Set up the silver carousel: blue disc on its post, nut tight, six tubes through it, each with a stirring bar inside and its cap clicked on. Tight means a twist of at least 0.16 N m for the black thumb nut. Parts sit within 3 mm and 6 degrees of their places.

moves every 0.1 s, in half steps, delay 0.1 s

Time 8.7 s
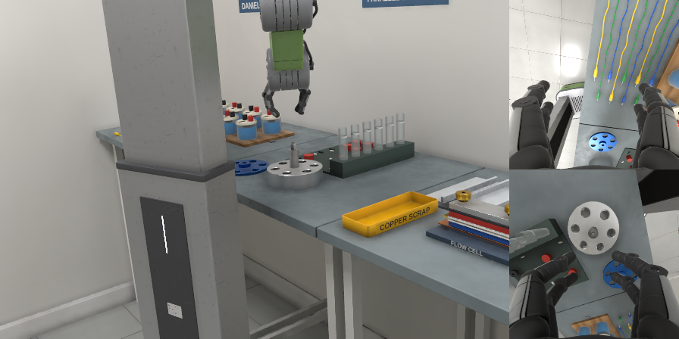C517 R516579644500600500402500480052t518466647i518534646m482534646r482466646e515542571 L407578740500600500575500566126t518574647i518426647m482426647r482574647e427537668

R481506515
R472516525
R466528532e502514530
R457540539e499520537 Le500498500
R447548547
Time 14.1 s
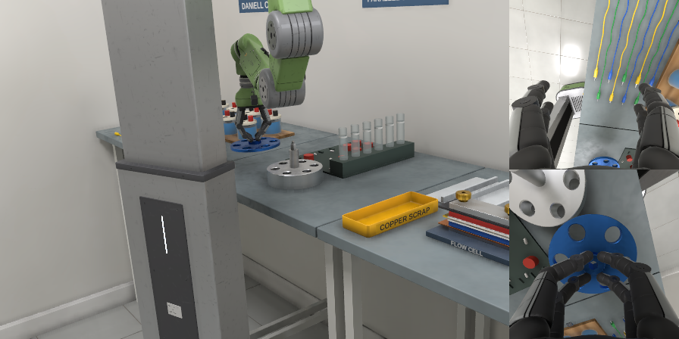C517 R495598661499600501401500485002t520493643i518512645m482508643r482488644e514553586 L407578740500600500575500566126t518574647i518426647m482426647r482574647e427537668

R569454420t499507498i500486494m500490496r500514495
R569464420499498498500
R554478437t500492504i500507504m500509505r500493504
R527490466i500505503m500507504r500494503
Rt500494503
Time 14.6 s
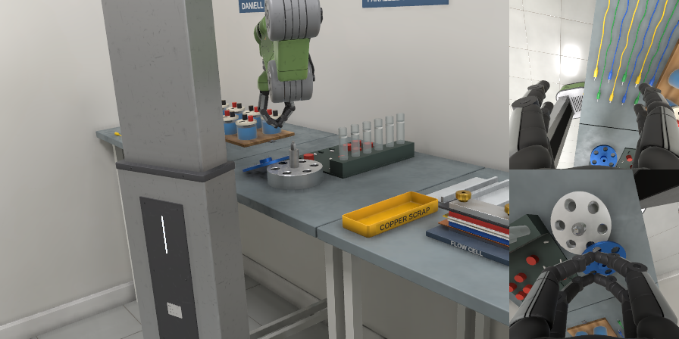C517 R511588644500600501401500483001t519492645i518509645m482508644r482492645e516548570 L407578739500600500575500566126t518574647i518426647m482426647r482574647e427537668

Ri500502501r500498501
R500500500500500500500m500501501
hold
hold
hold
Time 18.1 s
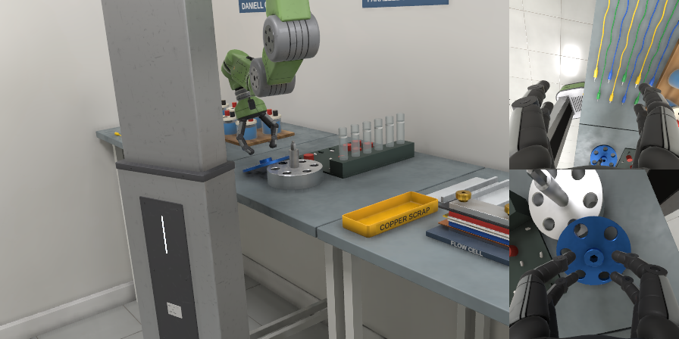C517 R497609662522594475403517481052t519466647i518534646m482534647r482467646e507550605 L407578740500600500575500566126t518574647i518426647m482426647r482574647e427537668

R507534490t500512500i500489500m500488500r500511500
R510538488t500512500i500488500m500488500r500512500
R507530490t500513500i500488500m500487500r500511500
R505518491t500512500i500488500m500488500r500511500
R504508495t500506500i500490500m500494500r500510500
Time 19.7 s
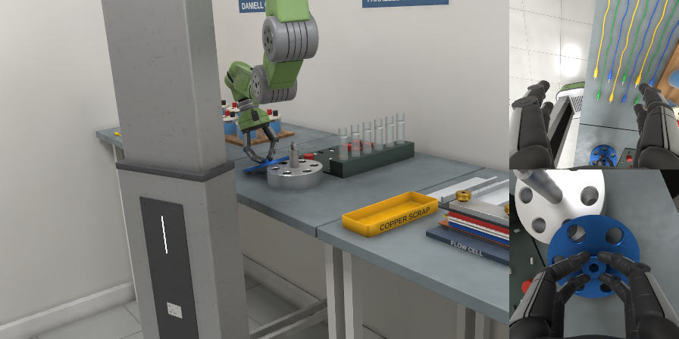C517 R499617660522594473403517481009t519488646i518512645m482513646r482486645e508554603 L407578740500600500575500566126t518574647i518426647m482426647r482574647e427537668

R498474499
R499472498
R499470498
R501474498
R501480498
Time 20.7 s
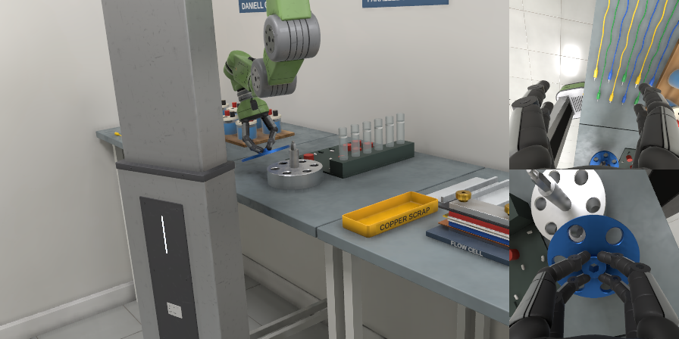C517 R498609660522594473403517481008t519488646i518512645m482513646r482486645e508550603 L407578740500600500575500566126t518574647i518426647m482426647r482574647e427537668

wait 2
R501484496502500501500
R502468494
R508454488507500504500
R517448478512500510500
R528446462513502512500
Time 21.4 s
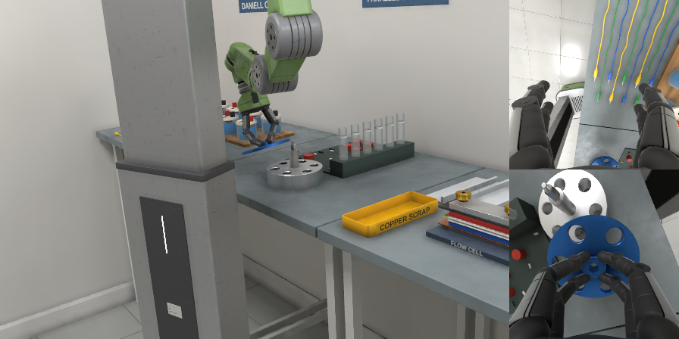C517 R500601659518596478403514482008t519488646i518512645m482513646r482486645e510547598 L407578740500600500575500566126t518574647i518426647m482426647r482574647e427537668

R538450449513502512500
R545458440514502510500
R548466437514502510500
R548474437514502510500
R548482437514502510500
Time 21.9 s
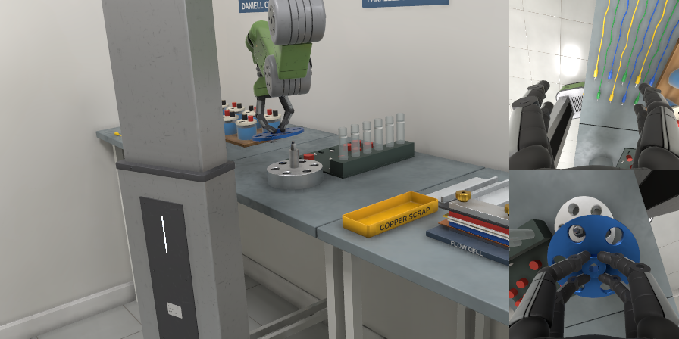C517 R511591644507599492401506485008t519488646i518512645m482513646r482486645e515547575 L407578739500600500575500566126t518574647i518426647m482426647r482574647e427537668

R544490442512502510500
R535496452510502509500
R524504468507500506500
R512508481503500503500
R504506493
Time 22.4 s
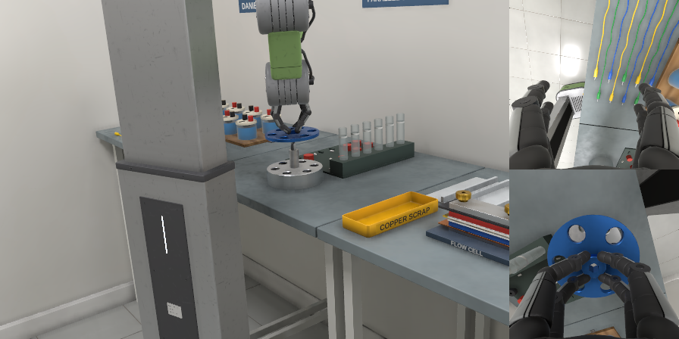C517 R519591634500600500401500486008t519488646i518512645m482513646r482486645e513549560 L407578739500600500575500566126t518574647i518426647m482426647r482574647e427537668

Re498478491
hold
Re500482494 Le500502500
hold
hold
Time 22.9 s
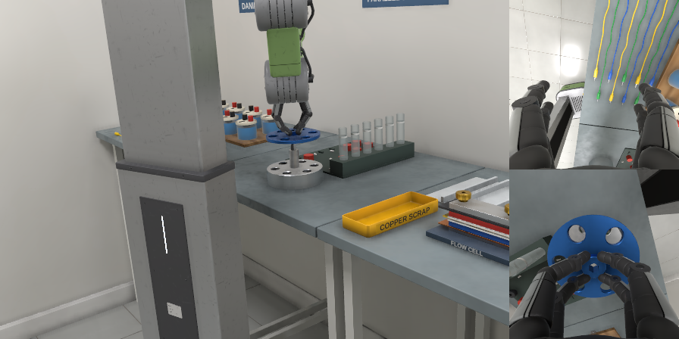C517 R519591635500600500401500486008t519488646i518512645m482513646r482486645e513546560 L407578740500600500575500566126t518574647i518426647m482426647r482574647e427537668

hold
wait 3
R501500496
R501504496
R501508498499500502500
R501510498
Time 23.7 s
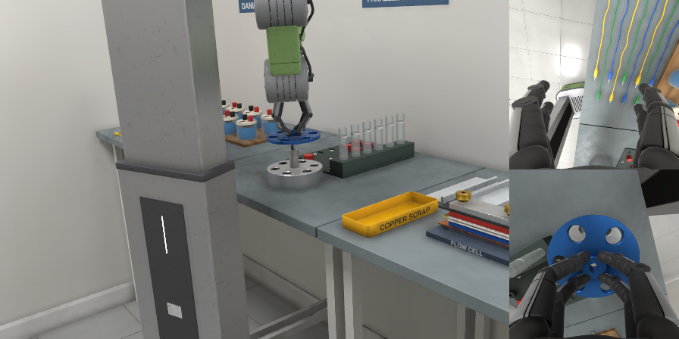C517 R519592634500600500401500486008t519488646i518512645m482513646r482486645e513547560 L407578740500600500575500566126t518574647i518426647m482426647r482574647e427537668

R501510498
R501510498
R501510498
R501508498502500501500
R501508498
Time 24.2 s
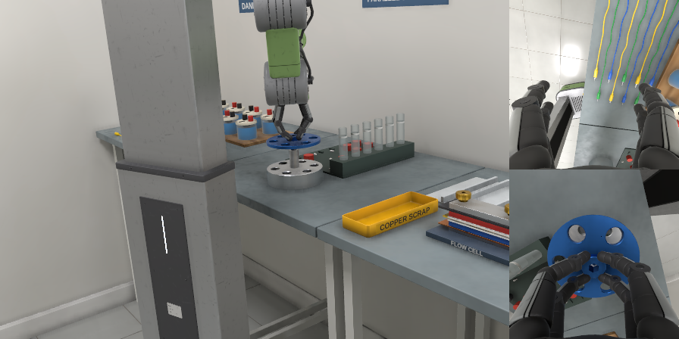C517 R519595635499600499401499486008t519488646i518512645m482513646r482486645e513548559 L407578740500600500575500566126t518574647i518426647m482426647r482574647e427537668

R501510496
R499510496
R501510496
R501510496
R501510496
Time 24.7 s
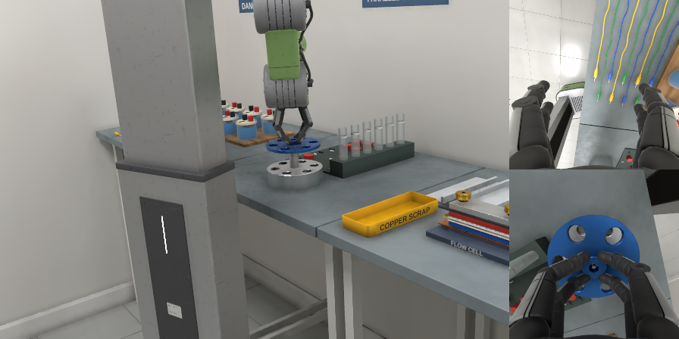C517 R519598635499600500401499486008t519488646i518512645m482513646r482486645e513549559 L407578740500600500575500566126t518574647i518426647m482426647r482574647e427537668

R501510496
R501506496
R501502496
hold
hold
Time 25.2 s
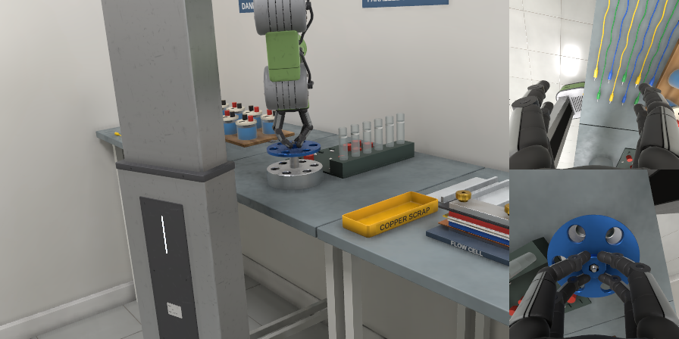C517 R519600635499600500401499486008t519488645i518512645m482513646r482486645e513550559 L407578740500600500575500566126t518574647i518426647m482426647r482574647e427537668

Rt499513494i500482492m500479491r500518492
Rt499505497i500492496m500490495r500509496
R501498496t499493500i500506500m500504499r500495500
R501494496t499487501i500512501m500511500r500489501
R501484496t499487502i500513502m500512501r500488502
R503470497i500510501m500510501
R508456502500496500500t500498501i500503501m500504501r500497501
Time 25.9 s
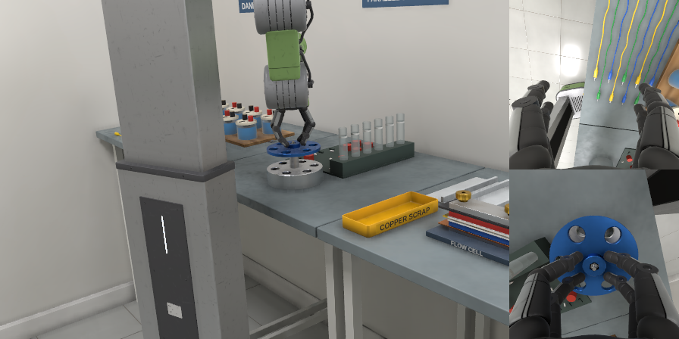C517 R519597634499600500401499486035t518474647i518525647m482525646r482475647e513549559 L407578740500600500575500566126t518574647i518426647m482426647r482574647e427537668

R514450510500490500500t500501500m500500501
R536460527500480500500i500499500m500499500
R558474544498474499500
R575490558500470500500m500499500
R584504562501470498500
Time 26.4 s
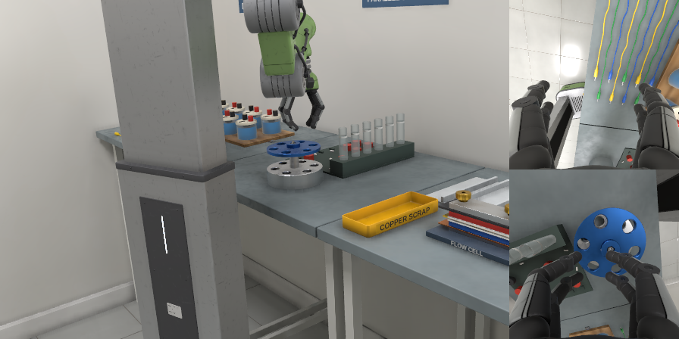C517 R530589643498600499405498468034t518475647i518525647m482526647r482474647e513545571 L407578739500600500575500566126t518574647i518426647m482426647r482574647e427537668

R588514563501470498500
R585520565502470499500
R585524565502468499500
R586528563502468499500
R582530562503470497500
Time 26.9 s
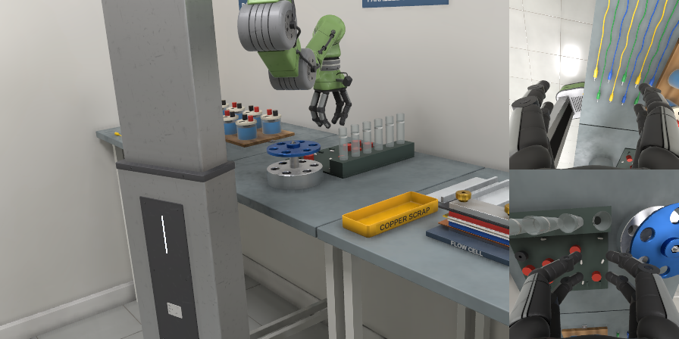C517 R553594661498600499418498443034t518475647i518525647m482525647r482474647e521545593 L407578740500600500575500566126t518574647i518426647m482426647r482574647e427537668

R582532562503470497500
R582536562503468497500
R580538561502470499500
R577540563502470499500
R576538560503470497500
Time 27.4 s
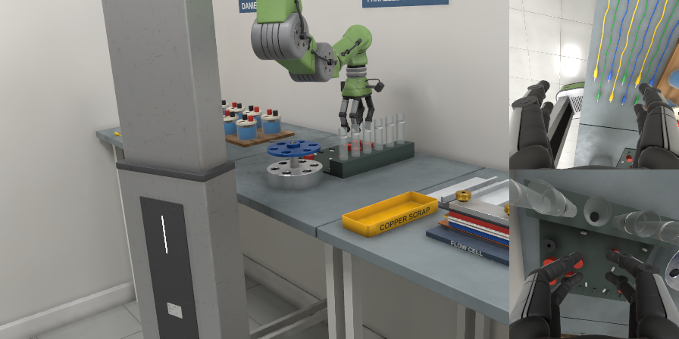C517 R574604677499600498436498423034t518475647i518525647m482525647r482474647e535543612 L407578740500600500575500566126t518574647i518426647m482426647r482574647e427537668

R568538553505470497500
R560536545504472499500
R546534534502476499500
R534530527503480497500
R518526516503488497500
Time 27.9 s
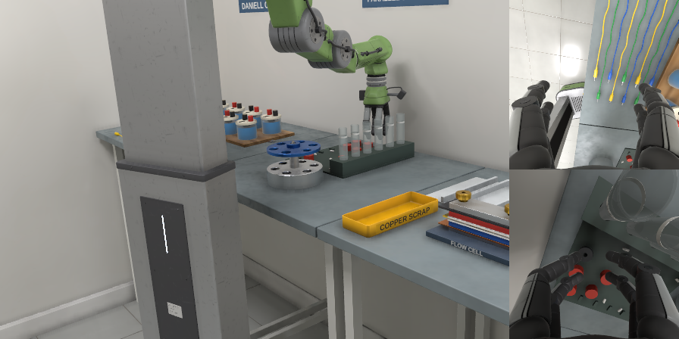C517 R589613689499600499457499410034t518475647i518525647m482525647r482474647e546538626 L407578740500600500575500566126t518574647i518426647m482426647r482574647e427537668

R508520509
hold
hold
hold
R501500498
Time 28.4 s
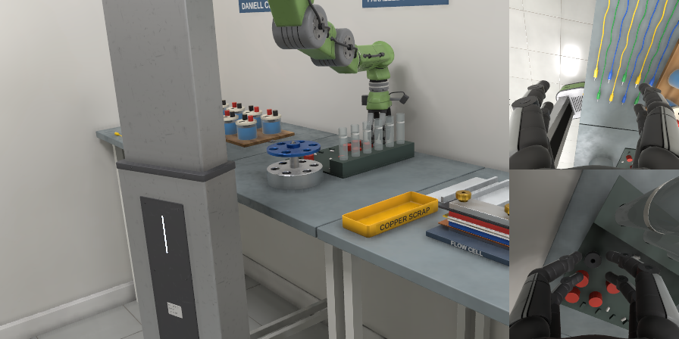C517 R590616690500600500458500409034t518475647i518525647m482525647r482474647e547538627 L407578740500600500575500566126t518574647i518426647m482426647r482574647e427537668

hold
hold
hold
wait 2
R501512498t500506500i500495500m500494500r500506500
R500526500500498500500
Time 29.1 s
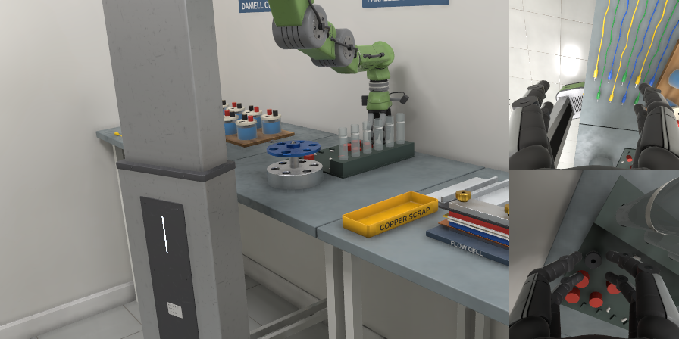C517 R590616690500600500458500409034t518475647i518525647m482525647r482475647e547538628 L407578740500600500575500566126t518574647i518426647m482426647r482574647e427537668

R501528498t500506500i500495500m500494500r500506500
R501522498t500506500i500495500m500494500r500506500
R501516498t500506500i500495500m500494500r500506500
R501506498t500506500i500495500m500494500r500506500
Rt500506500i500495500m500494500r500506500
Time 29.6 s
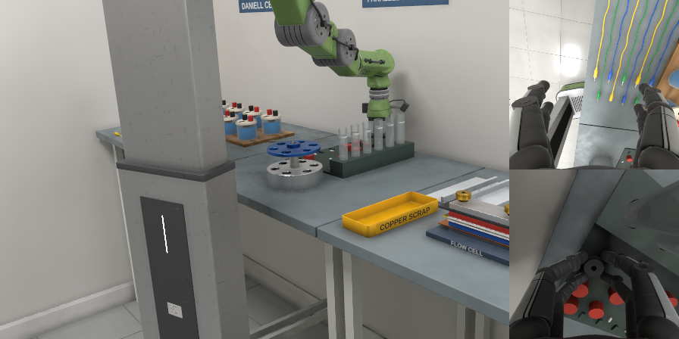C517 R590623691500600500459500409015t518486647i518517647m482515647r482484647e548538629 L407578740500600500575500566126t518574647i518426647m482426647r482574647e427537668

R499498496502498501500t500506500i500495500m500494500r500506500
R499500496500496500500t500500499i500495500m500500499r500507499
R499500498500496500500t500503498i500497499m500496498r500504498
Rt500507497i500493497m500490496r500508496
R501500498500498500500t500510497i500490495m500487495r500511495
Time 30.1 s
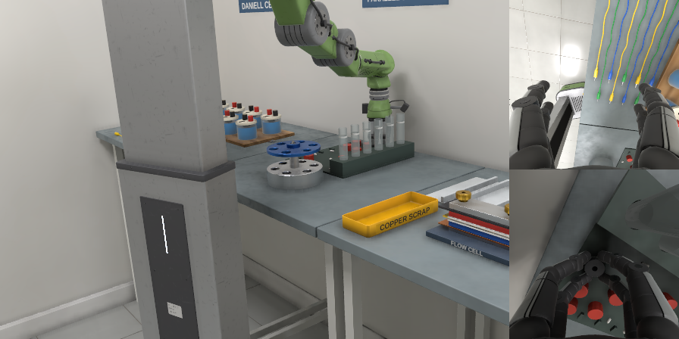C517 R590623691500600500461500408008t519489647i518513647m482513647r482490647e548538629 L407578740500600500575500566126t518574647i518426647m482426647r482574647e427537668

R501498496500496500500
Rr500510496
R499498496500498500500
R499496498500498500500
R499484498
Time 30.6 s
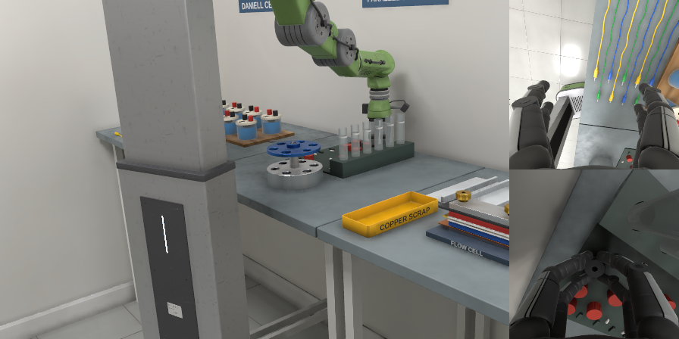C517 R590623690500600500463500407004t519492647i518512646m482511646r482491646e548538629 L407578740500600500575500566126t518574647i518426647m482426647r482574647e427537668

R499470498502496501500
R494456492500490500500
R486446485500486500500
R470438474500480500500
R455436462499476502500
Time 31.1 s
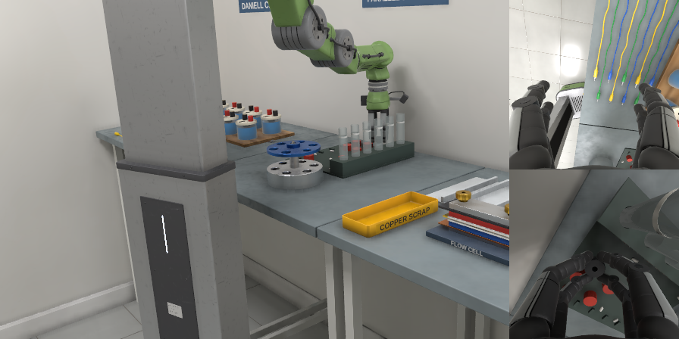C517 R588613689500600501471501404004t519492647i518512646m482511646r482491646e544539623 L407578740500600500575500566126t518574647i518426647m482426647r482574647e427537668

R438440448499476502500
R428446439500476500500
R421456435498476499500
R419462434498476501500
R415468433497476503500
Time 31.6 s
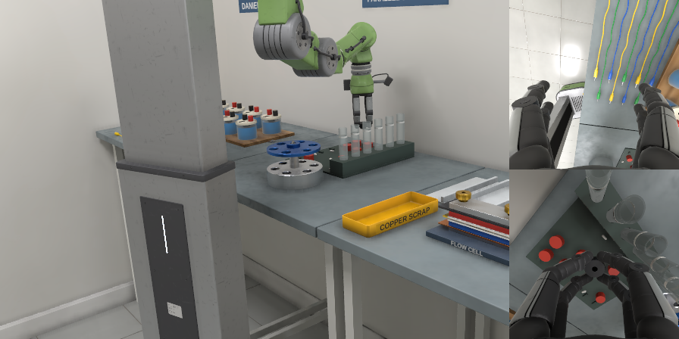C517 R570598675501600501492501400004t519492647i518512646m482511646r482491646e529542606 L407578739500600500575500566126t518574647i518426647m482426647r482574647e427537668

R416474431498476501500
R416478431498474501500
R415482429498474501500
R415486429498476501500
R415488429498476501500
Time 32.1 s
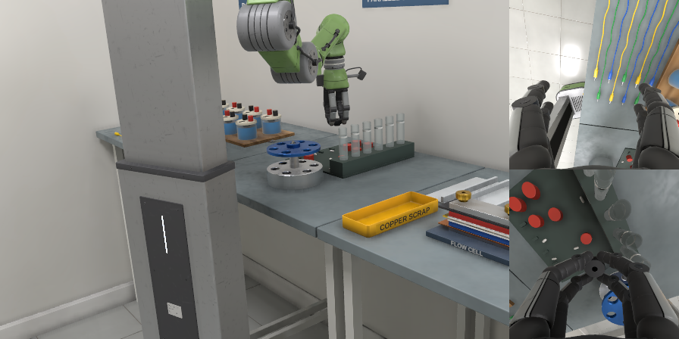C517 R548592657501600501515501401004t519492647i518512646m482511646r482491646e517541584 L407578740500600500575500566126t518574647i518426647m482426647r482574647e427537668

R414492431499476502500e471502421
R416496431499476502500e480510421
R423500436498476501500
R433502443498478501500
R445508454498480501500
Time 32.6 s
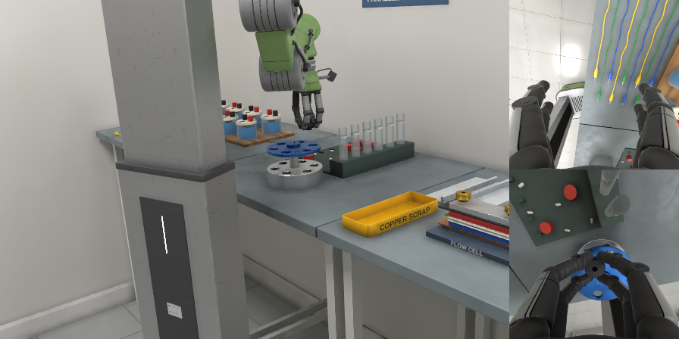C517 R527590641501600501536500407004t519492647i518512646m482511646r482491646e512541564 L407578740500600500575500566126t518574647i518426647m482426647r482574647e427537669

R456512464499486502500
R473514478499492502500
R487516488499496502500
R497512495
R499504498499500502500
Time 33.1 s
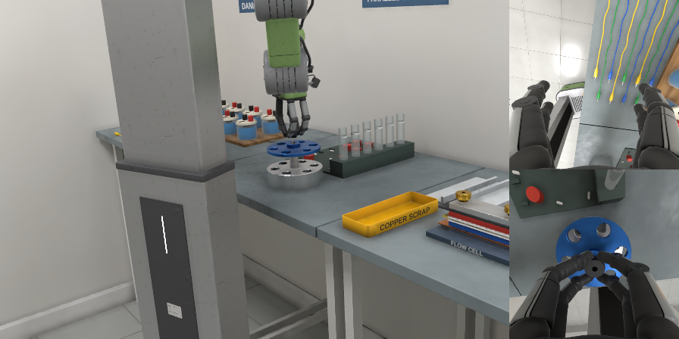C517 R519593634500600500544500410004t519492647i518512646m482511646r482491646e513542558 L407578739500600500575500566126t518574647i518426647m482426647r482574647e427538669

hold
hold
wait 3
R501502498
R500506500
R501508498e501514502 Le500498500
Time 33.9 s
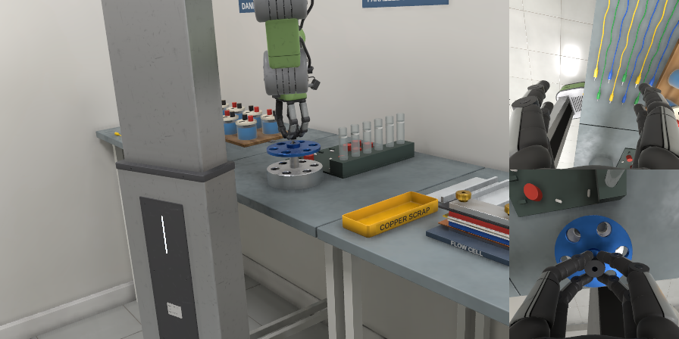C517 R519594634500600500544500410004t519492647i518512646m482511646r482491646e513542558 L407578739500600500575500566126t518574647i518426647m482426647r482574647e427538669

R501508498e499518502 Le500496500
R501504498
R501502498
hold
hold
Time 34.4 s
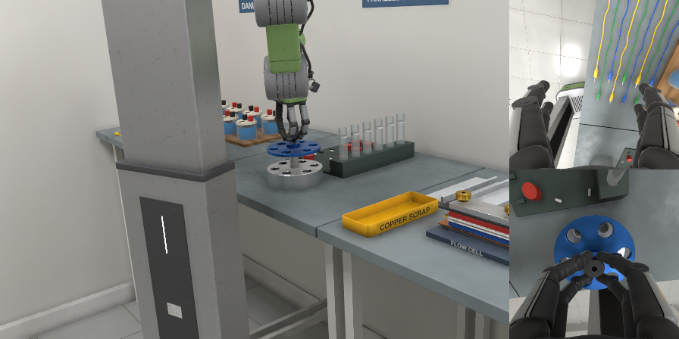C517 R519595635500600500544500410004t519491647i518511646m482510646r482490647e513544559 L407578740500600500575500566126t518574647i518426647m482426647r482574647e427537668

R501500496500518500500
R501500496500542500500
R501500496500572500500
R501500496500594500500
R501500496500606500500
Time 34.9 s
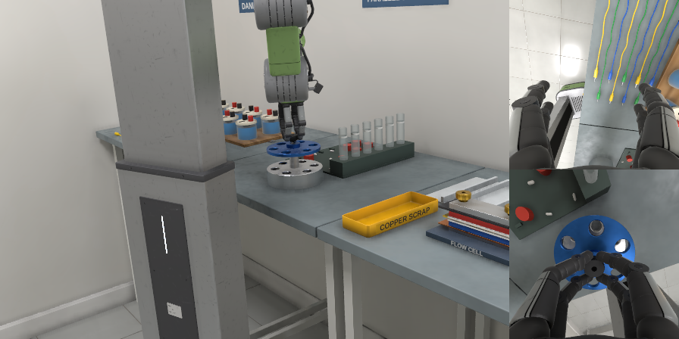C517 R519595635500600500498500400003t519491647i518511645m482510646r482490647e513547559 L407578740500600500575500566126t518574647i518426647m482426647r482574647e427537668

R501500496500606500500
R501500496500608500500
R501500496500608500500
R501500496500606500500
R501500496499606502500
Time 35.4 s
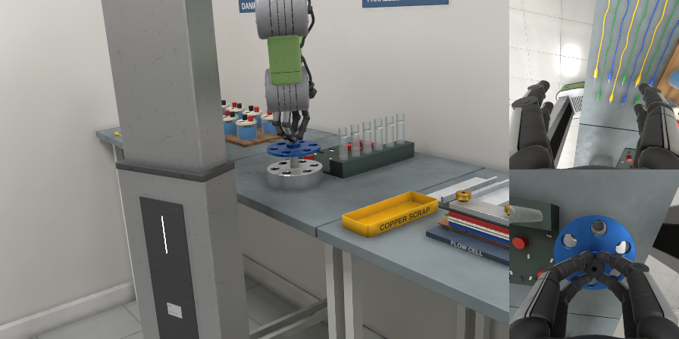C517 R519595635500600500416501445003t519491647i518511645m482510646r482490647e513553560 L407578740500600500575500566126t518574647i518426647m482426647r482574647e427537668

R501500496499608502500
R501500496500608500500
R499500496500606500500e501506502
R499500496500606500500
R501500496500606500500e500500500
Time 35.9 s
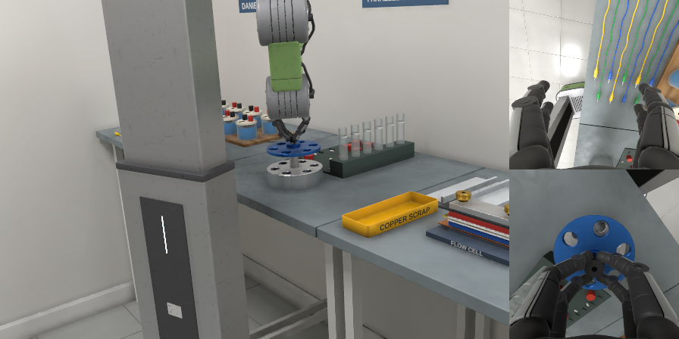C517 R519595635500600500408500539003t519492647i518511645m482510646r482490647e514556561 L407578740500600500575500566126t518574647i518426647m482426647r482574647e427537668

R501500496500608500500e499498498
R499500496499608502500e499498498
R501498496502608501500e500498500
R501498496500606500500
R501500498500606500500e500502500
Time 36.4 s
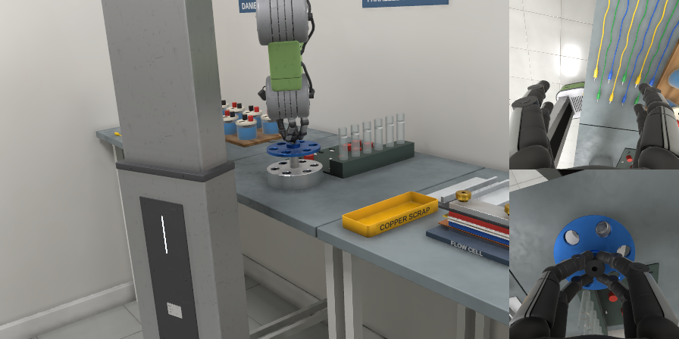C517 R519595635500600500472500596004t519492647i518512646m482510646r482491646e513556561 L407578740500600500575500566126t518574647i518426647m482426647r482574647e427537668

R501500498502608501500e500498500 Le499506502
R501498498502604501500
R501498498500588500500
R501498498500564500500
R501498498500536500500
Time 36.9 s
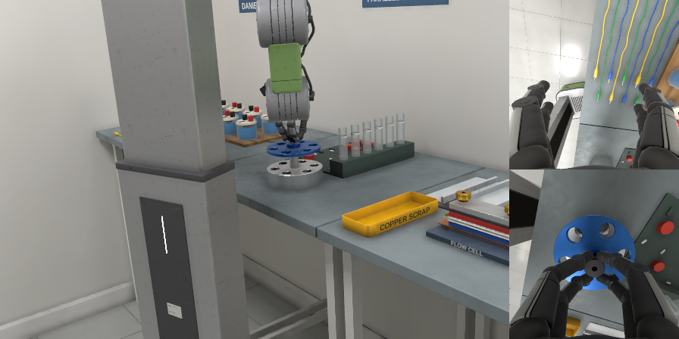C517 R519595635500600500559500580004t519492647i518511646m482510646r482491646e514558562 L407578740500600500575500566126t518574647i518426647m482426647r482574647e427537669

hold
hold
Rt499506497i500492497r500509496
R501500496500498500500t499502497i500495498m500494497r500505497
R501500496500496500500t499495499i500502500m500502499r500496499
R501498496500492500500t499490500i500507501m500508500r500491500
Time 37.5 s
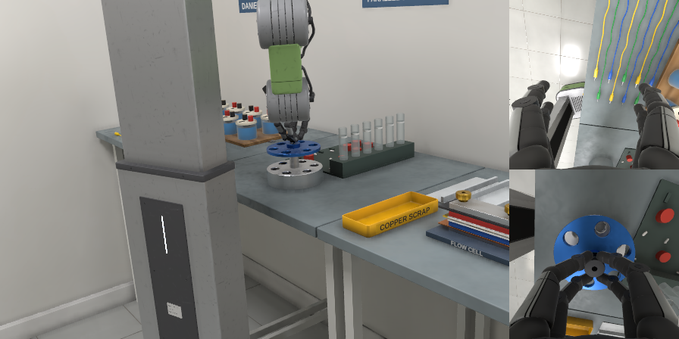C517 R519595635500600500563500577005t519491646i518512646m482510646r482490646e514558562 L407578740500600500575500566126t518574647i518426647m482426647r482574647e427537669

R501498496502478501500t499491501i500508501m500509501r500491501
R501500496502458501500t499492501i500507501m500509501r500493501
R501500498500426500500t500498500i500503500m500504500r500497500
R501500498500402500500m500501500
R499500498500390500500i500499500m500499500
